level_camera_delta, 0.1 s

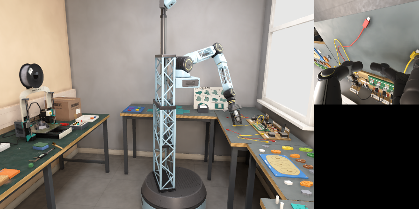R 722 566 1829, 20 86 -46, 30 39 87, 18, tips 0 -22 158, 30 126 156, 0 19 160, -30 123 158. Base. Camera 635, 0 21 98, 100 0 0

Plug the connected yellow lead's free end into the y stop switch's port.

R494500480499500500500t500500500i500498501m500500500r500502498 B500500500
